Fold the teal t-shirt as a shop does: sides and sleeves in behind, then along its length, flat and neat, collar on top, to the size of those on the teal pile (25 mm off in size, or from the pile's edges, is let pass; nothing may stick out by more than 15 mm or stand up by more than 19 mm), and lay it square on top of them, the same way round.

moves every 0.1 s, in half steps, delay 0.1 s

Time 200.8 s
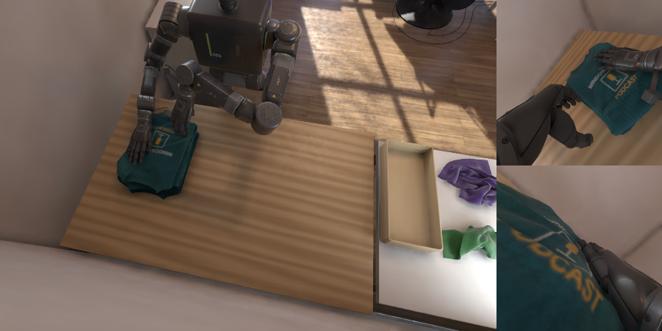C566 R381763382495589455491454412030t556604574i527644597m504653602r483645597l461621588e380735503 L435717393507599511551486585070t515496624i521410625m504410625r487410622l473409609e514686376

Rt500500501l499503495
Rt499500500l499503495
Rl500500499
Rt497501500
Rt498501501
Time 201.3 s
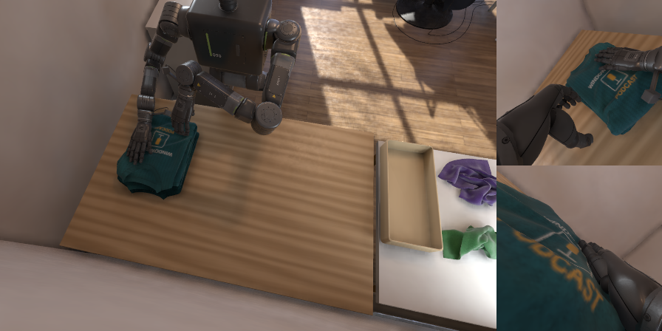C566 R381763382495589455491454411030t557603574i527644597m504653602r483645597l460622587e380735503 L435717393507599511551486585070t515496624i521410625m504410625r487410622l473409609e514686376

Rt497500500l500500499
Rt500499500l499503495
Rt501499500l499504494
Rl499505493
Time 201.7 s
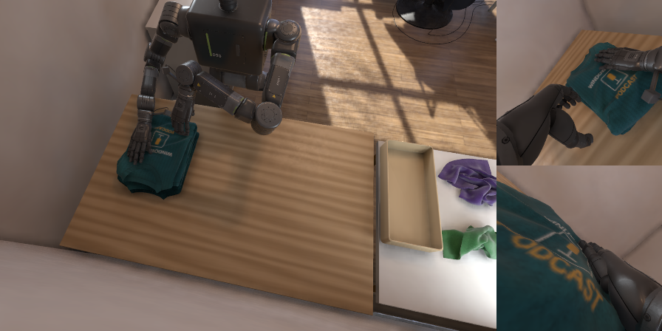C566 R381763382495589455491454411031t557603574i527644597m504653602r483645597l461619589e380735503 L435717393507599511551486585070t515496624i521410625m504410625r487410622l473409609e514686376

Rl499503495
Rt497501500l500500499
Rt499500500
Rt500499500
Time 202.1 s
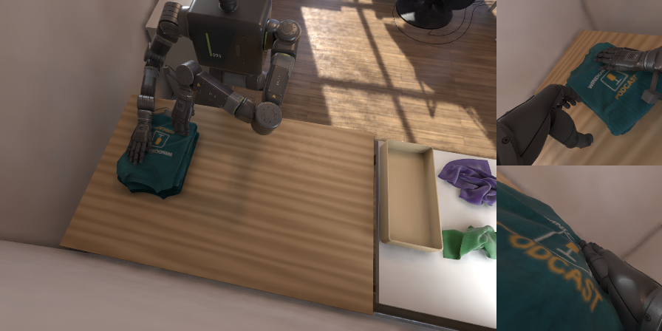C566 R381763382495589455490454411030t554604574i527644597m504653602r483645597l461621588e380735503 L435717393507599511551486585070t515496624i521410625m504410625r487410622l473409609e514686376

Rl500500499
Rt500499500l499503495
Rt501500500l499504494
Rt502500500l499505493
Rl499503495
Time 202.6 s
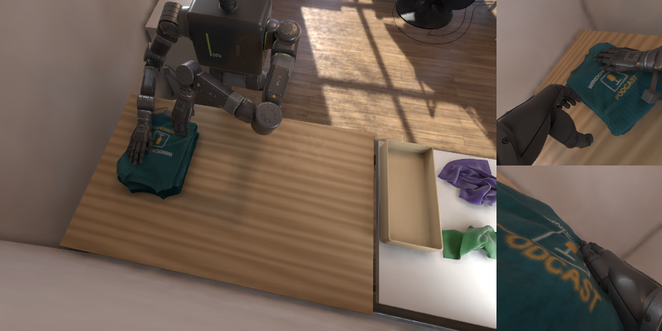C566 R381763382495589455490455411030t554603574i527644597m504653602r483645597l461621588e380735503 L435717393507599511551486585070t515496624i521410625m504410625r487410622l473409609e514686376

Rt500500501l500500499
hold
hold
Rl500500499
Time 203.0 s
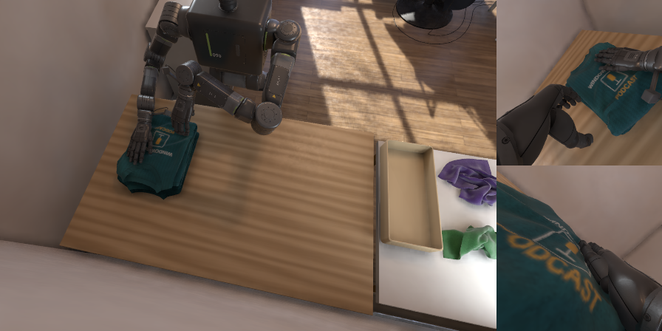C566 R381763382495589455491454411030t555604575i527644597m504653602r483645597l461620589e380735503 L435717393507599511551486585070t515496624i521410625m504410625r487410622l473409609e514686376

Rl499503495
Rl499504494
Rl499505493
Rl499503496
Rl500500499
Rt501500500
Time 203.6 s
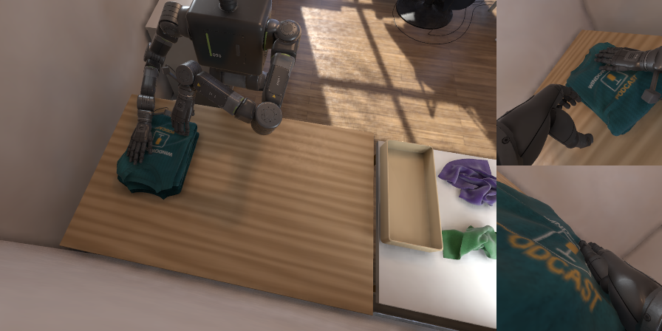C566 R381763382495589455491454411030t555604575i527644597m504653602r483645597l460622587e380735503 L435717393507599511551486585070t515496624i521410625m504410625r487410622l473409609e514686376

Rl500499500
Rl499503496
hold
Rt499501500l499504494
hold
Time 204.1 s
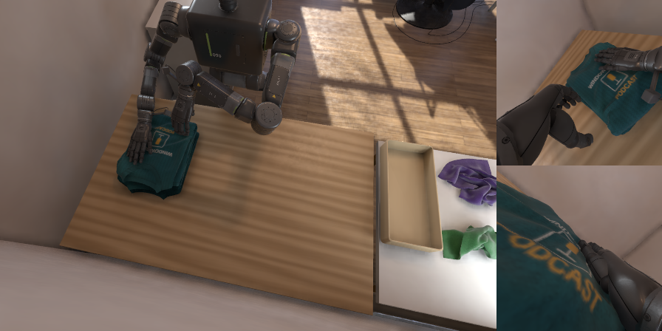C566 R381763382495589455491454411030t556604574i527644597m504653602r483645597l461621588e380735503 L435717393507599511551486585070t515496624i521410625m504410625r487410622l473409609e514686376

Rt500500499l499502497
Rt498501500l500499500
Rt499500500
hold
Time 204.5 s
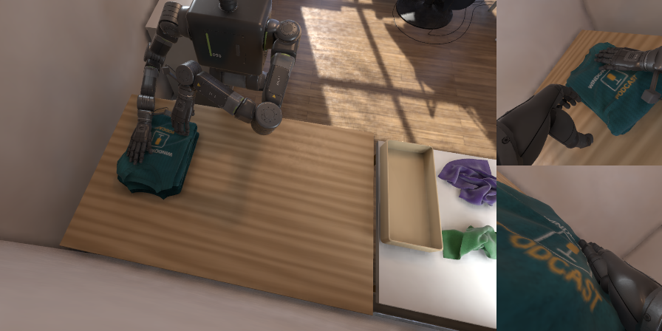C566 R381763382495589455491454411030t557604573i527644597m504653602r483645597l460621588e380735503 L435717393507599511551486585070t515496624i521410625m504410625r487410622l473409609e514686376

Rl499504495
Rt500500501l499505494
Rt500500501l499505493
Rl499503496
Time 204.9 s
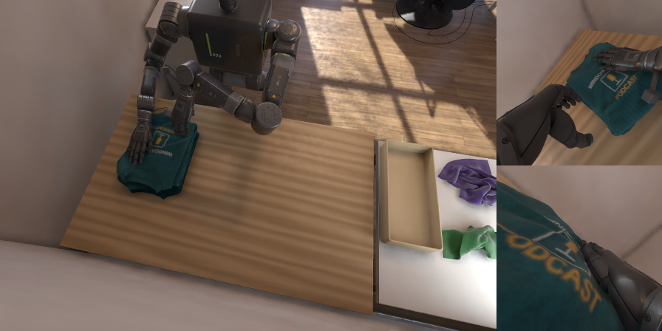C566 R381763382495589455491455411029t555604574i527644597m504653602r483645597l460621588e380735503 L435717393507599511551486585070t515496624i521410625m504410625r487410622l473409609e514686376

Rl500500499
Rt502499501
Rl500499500
Rl500499500
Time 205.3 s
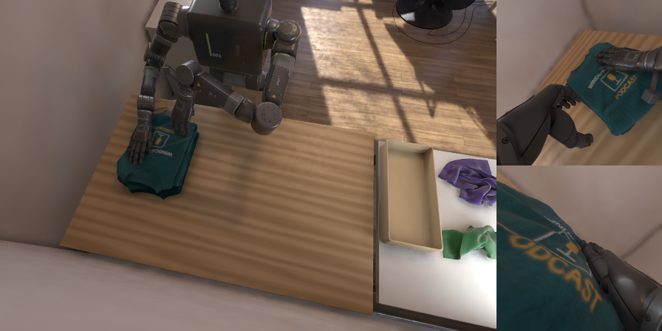C566 R381763382495589455491454411030t556604574i527644597m504653602r483645597l461621588e380735503 L435717393507599511551486585070t515496624i521410625m504410625r487410622l473409609e514686376

Rt501499500l499503496
Rt499500500
Rl499505494
hold
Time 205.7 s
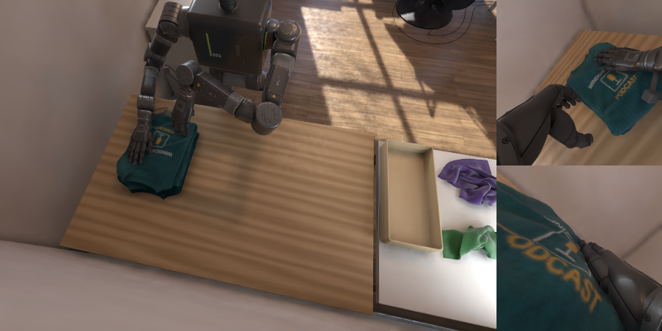C566 R381763382495589455490454411030t556603574i527644597m504653602r483645597l461620588e380735503 L435717393507599511551486585070t515496624i521410625m504410625r487410622l473409609e514686376

Rl500502497
Rl500500499
Rt500501500
Rl500499500
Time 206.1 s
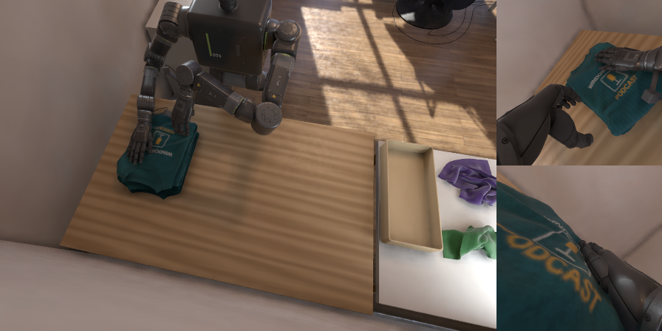C566 R381763382495589455490455411030t556604574i527644597m504653602r483645597l461622587e380735503 L435717393507599511551486585070t515496624i521410625m504410625r487410622l473409609e514686376

hold
Rl499503496
hold
Rl499504494
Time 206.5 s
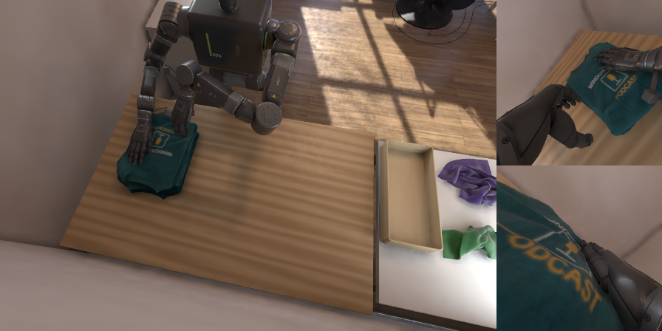C566 R381763382495589455491454411029t556604574i527644597m504653602r483645597l461620588e380735503 L435717393507599511551486585070t515496624i521410625m504410625r487410622l473409609e514686376

hold
Rl500502497
R502502499t499500501l500499500
R499504498
R499506498
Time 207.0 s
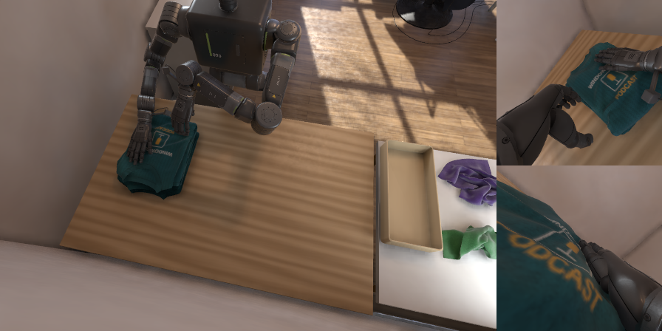C566 R381764382495589455491454411029t556604574i527644597m504653602r483645597l461620589e380735503 L435717393507599511551486585070t515496624i521410625m504410625r487410622l473409609e514686376

R497508499t501499501l499504495
R497510499l499505494
R497510499l499505493
R496510497l499503494
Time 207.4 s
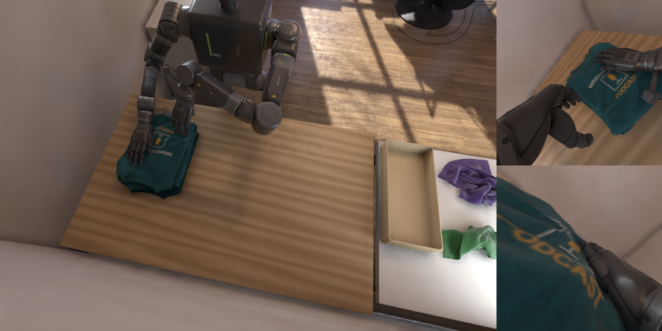C566 R381764381495589454491454412030t557604574i527644597m504653602r483645597l460622587e380735503 L435717393507599511551487585070t515496624i521410625m504410625r487410622l473409609e514686376

R496512497t499500501l499501496
R497510499r499499501
Rt498500501l500501497
Rt499500501l500500501
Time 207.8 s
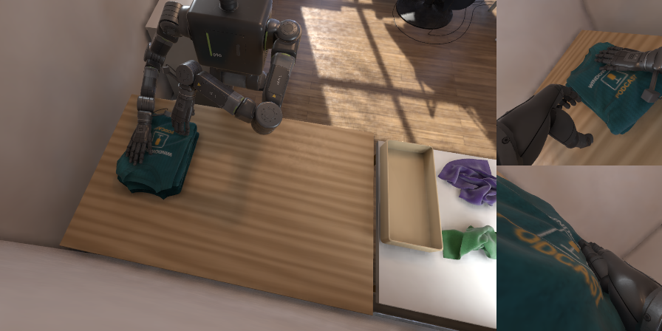C566 R381765381495589454491454412030t557604574i527644597m504653602r482645597l460624583e380735503 L435717393507599511551487585070t515496624i521410625m504410625r487410622l473409609e513686376

Rt498500501l500500501
Rt497500502l500498503
Rl500499502
hold
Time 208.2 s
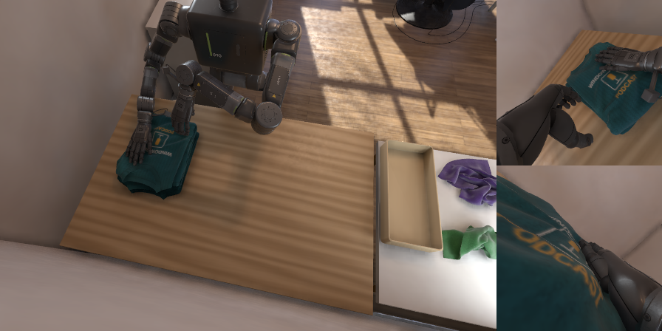C566 R381765381495589454491454412029t556604574i527644597m504653602r482645597l460623584e380735503 L435717393507599511551487585070t515496624i521410625m504410625r487410622l473409609e513686376

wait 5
Rr499499501l501500500
hold
hold
Rr500499501
hold
Rt498499502
Rr500500501l499500500
Rt498499502
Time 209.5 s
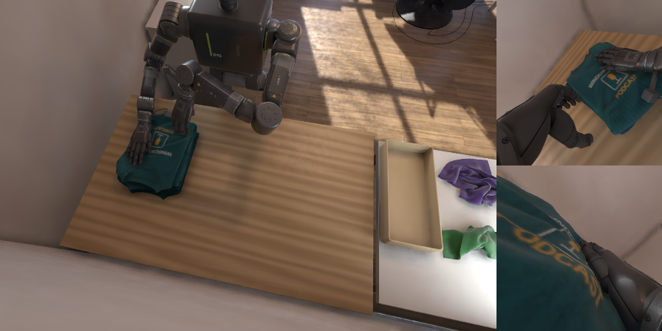C566 R381765381495589454491454412030t555604574i527644597m504653602r482645597l460623585e380735503 L435717393507599511551487585070t515496624i521410625m504410625r487410622l473409609e513686376

hold
Rr500500499
hold
Rr500501498
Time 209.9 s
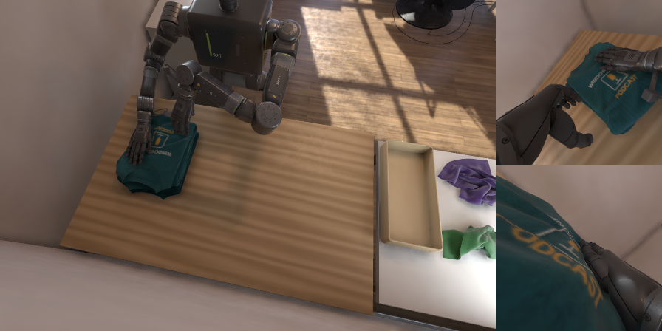C566 R381765381495589454491454412030t554604575i527644597m504653602r482645598l460623585e379734503 L435717393507599511551487585070t515496624i521410625m504410625r487410622l473409609e513686376

Rr500501498
Rt500500502r499502497
Rr499502496
Rr499502496
Rr500503495
Rr500502495
Rr500503494
Rr500503493
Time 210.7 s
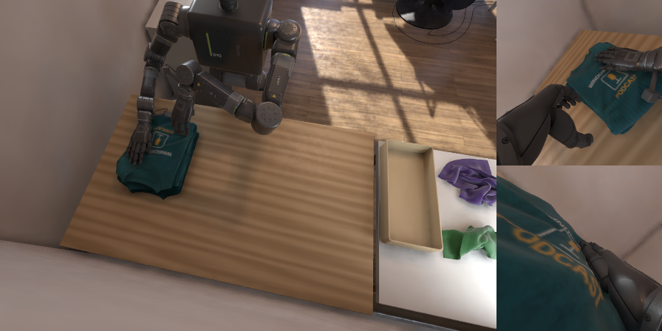C566 R381765381495589454491454412030t555604575i527644597m504653602r482646597l460623585e380735503 L435717393507599511551487585070t515496624i521410625m504410625r487410622l473409609e513686376

Rr500500499
Rt500500501r500500502
Rr500497505
hold
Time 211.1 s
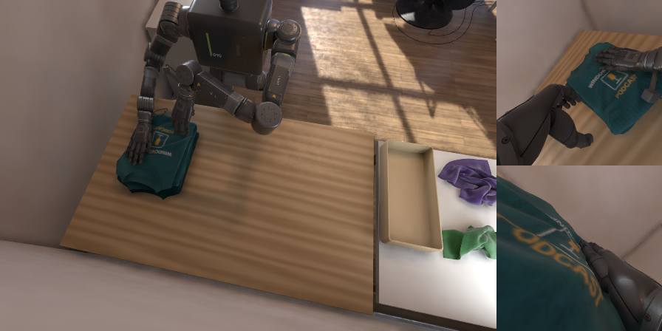C566 R381765381495589454491454412030t555604575i527644597m504653602r482647593l460623585e380735503 L435717393507599511551487585070t515496624i521410625m504410625r487410622l473409609e513686376

Rt501499501r500498503
Rt500499502
hold
hold
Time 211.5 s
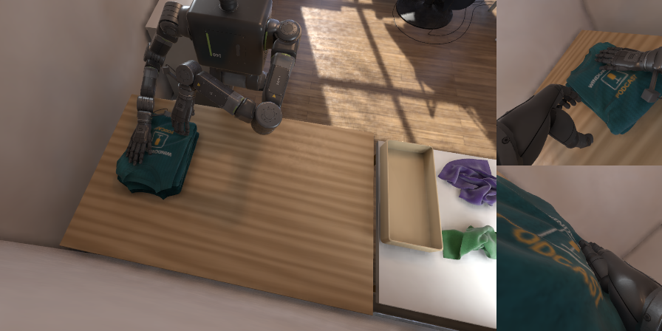C566 R381765381495589454491454412030t556604574i527644597m504653602r482646596l460623585e380735503 L435717393507599511551487585070t515496624i521410625m504410625r487410622l473409609e513686376

R500498500t501499501r500499501
R500486500
R500476500t501499501
R501468502502500499500t499500501
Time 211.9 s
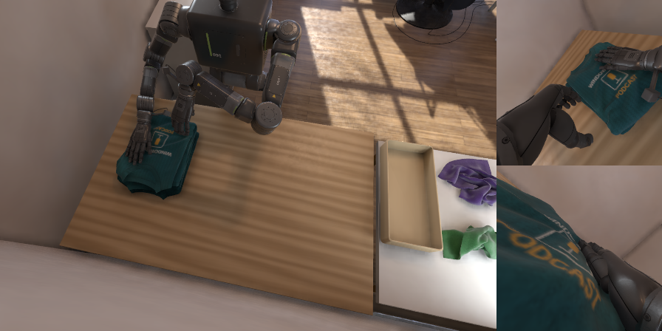C566 R381763382495589455490454411030t557603575i527644597m504653602r482645598l460623585e379734503 L435717393507599511551486585070t515496624i521410625m504410625r487410622l473409609e513686376

R503462505502500499500
R504462512503500501500t499501499
R506464520
R503464528
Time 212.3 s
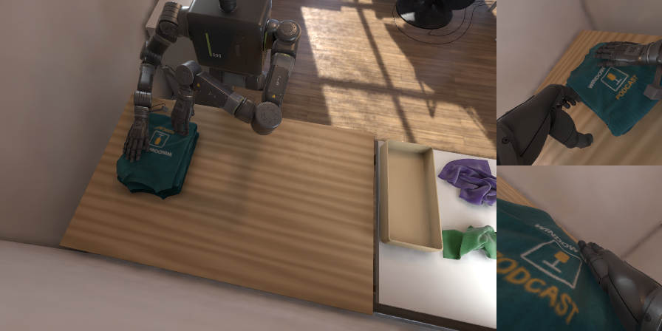C566 R381757383495590456490456411030t556603575i527644597m504653602r482645598l460623585e376732503 L435717393507599511551486585070t515496624i521410625m504410625r487410622l473409609e514686376

R505468543502500499500t501500500
R506472554
R505482556503500501500t501500500
R505490556t499500500e507470555
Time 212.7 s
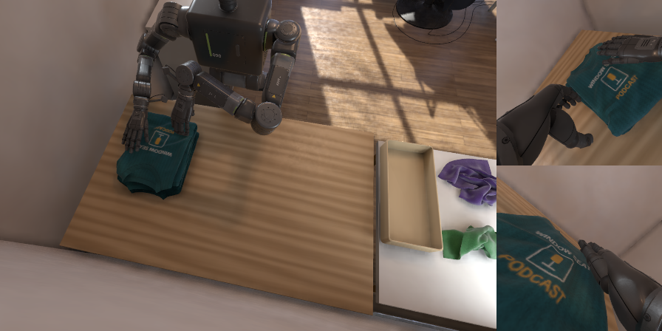C566 R381750392495590457490457410030t557603575i527644597m504653602r482645598l460623585e374726511 L435717393507599512551486585070t515496624i521410625m504410625r487410622l473409609e514686376

R506496554502498499500e511472555
R507498551502498499500t499500500e512470553
R505500547503498501500e510468549
R504500546
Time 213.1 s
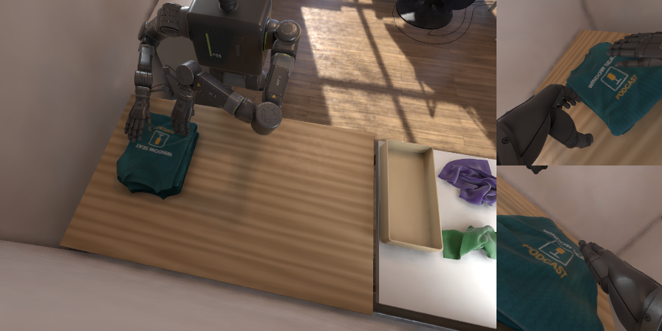C566 R382749405496591458491458410030t556603575i527644597m504653602r482645598l460623585e377718526 L435717393507599512551486585070t515496624i521410625m504410625r487410622l473409609e514687376

R504502538
R505500531502500499500
R502500517
hold
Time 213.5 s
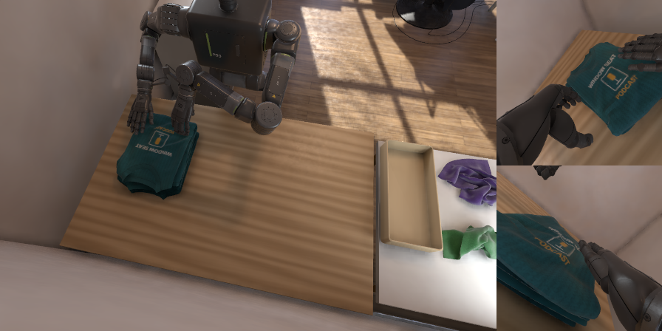C566 R383749413496591459491459409030t556604575i527644597m504653602r482645598l460623585e379714532 L435717393507599511551487585070t515496624i521410625m504410625r487410622l473409609e514687376

hold
hold
hold
R503502496498500501500
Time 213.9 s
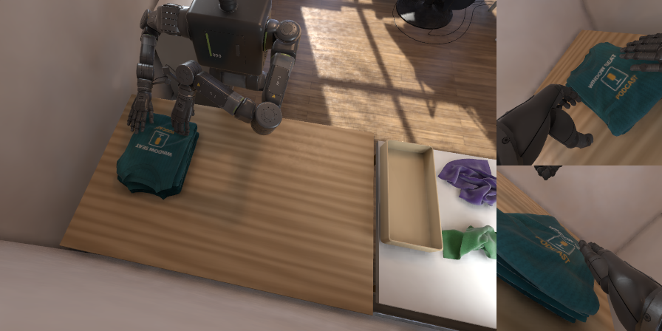C566 R382749413496591459491459409030t555604575i527644597m504653602r482645598l460623585e379714532 L435717393507599511551486585070t515496624i521410625m504410625r487410622l473409609e514687376

R501506493494500501500
R499510489492502502500
R498512488491504500500
R501514488489504501500
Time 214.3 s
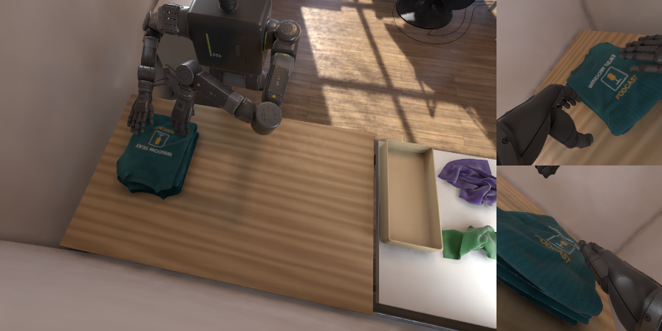C566 R382751411495589455491455411030t555604575i527644597m504653602r482645598l460623585e381716532 L435717393507599511551487585070t515496624i521410625m504410625r487410622l473409609e514687376

R501518488489504501500
R502520490488504502500
R501520493488504502500
R502522495
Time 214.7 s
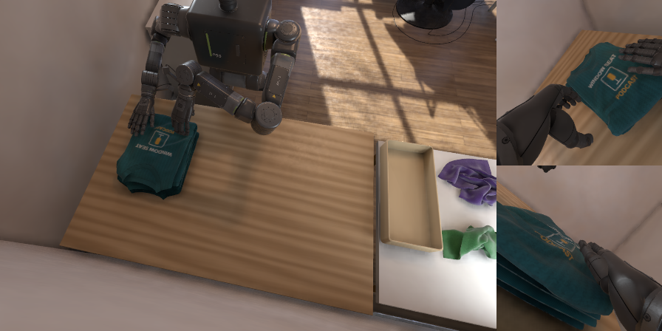C566 R382755409493585448488447416030t555604575i527644597m504653602r482645598l460623585e388722532 L435717393507599511551487585070t515496624i521410625m504410625r487410622l473409609e514687376

R500524496496502502500
R500524496
R500522496497500499500
R498522496
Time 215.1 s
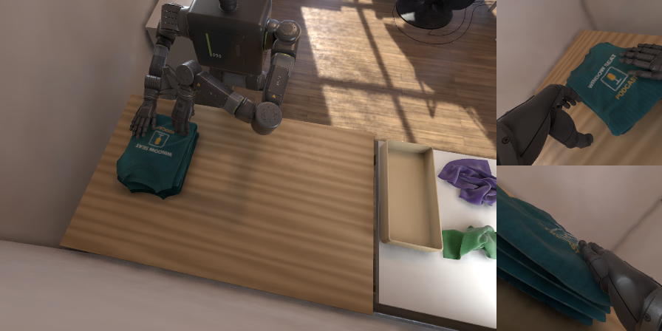C566 R382760408491583445488445418030t555604575i527644597m504653602r482645598l460623585e393725532 L435717393507599511551487585070t515496624i521410625m504410625r487410622l473409609e513687376

R499520498
R500518500
R500514500t500501500
R501510497
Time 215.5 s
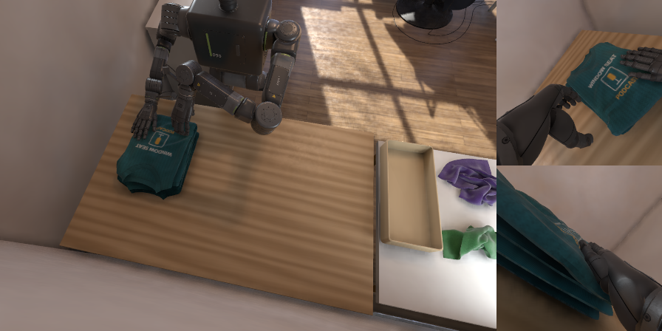C566 R381764408492583445488444418030t556604575i527644597m504653602r482645598l460623585e393726531 L435717393507599511551487585070t515496624i521410625m504410625r487410622l473409609e513687376

hold
R499504498t497501500
Rt495502500
hold
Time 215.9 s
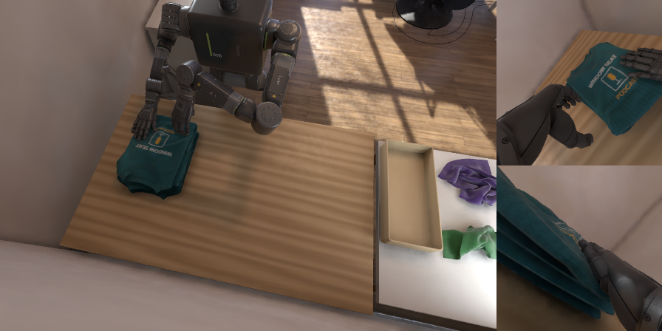C566 R381765408492583445488444418030t556604574i527644597m504653602r482645598l460623585e394726531 L435717394507599511551487585070t515496624i521410625m504410625r487410622l473409609e513687376

Rt501500500
Rt501499500
hold
R499506498t500500501
R499510498
R497512499
R500514500
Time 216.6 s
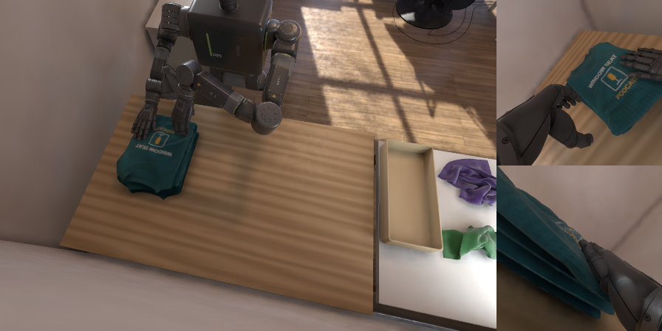C566 R381765408492583444488444418029t555604574i527644597m504653602r482645598l460623585e394726531 L435717393507599511551487585070t515496624i521410625m504410625r487410622l473409609e513687376

R500514500t501499500
hold
hold
hold
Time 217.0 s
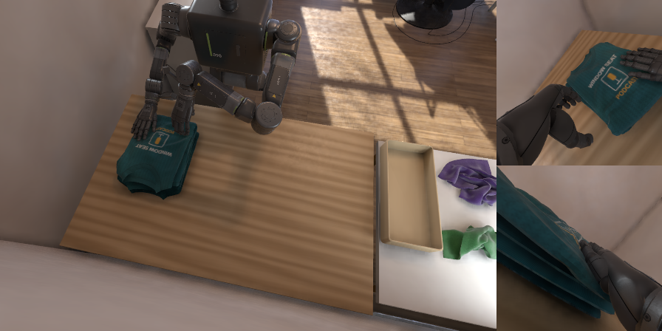C566 R381765408493583445487444418029t554604574i527644597m504653602r482645598l460623585e393726531 L435717393507599511551487585070t515496624i521410625m504410625r487410622l473409609e513687376

Rt503499501
hold
hold
hold
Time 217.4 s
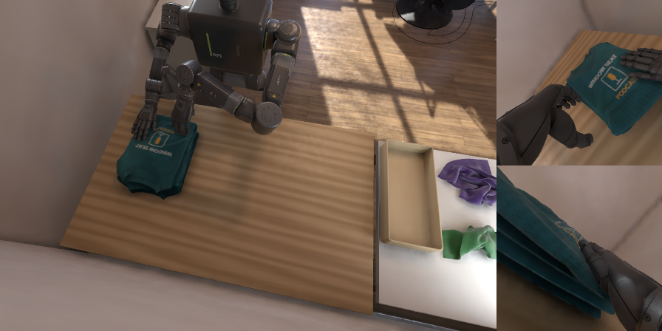C566 R381765408493583445487445418030t556604574i527644597m504653602r482645598l460623585e393726531 L435717394507599511551487585070t515496624i521410625m504410625r487410622l473409609e513687376

Rt501499500
hold
hold
hold
hold
